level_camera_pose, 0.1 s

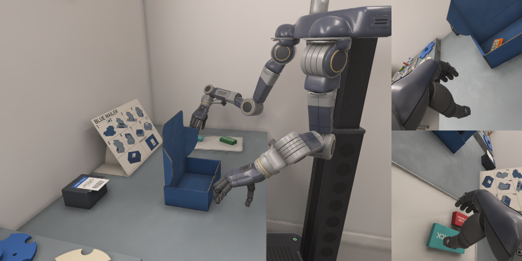R 11 505 1381, -18 98 6, -42 -2 -91, 72, tips 15 3 125, 21 90 125, 4 90 125, -13 91 122, -27 92 108. L 102 460 641, -17 98 3, 97 18 -18, 72, tips 15 -3 125, 21 -90 126, 4 -91 125, -13 -92 121, -27 -93 108. Base. Camera 1388, -1 35 94, 100 3 0
R503626595482598506458498409072t500500500i500500500m500500500r500500500l500500500 L526615410483598503597518482072t500500500i500500500m500500500r500500500l500500500 B500500500

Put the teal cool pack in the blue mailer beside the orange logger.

R499628605476597506473500404072t500501500l500499500 Lt500501500
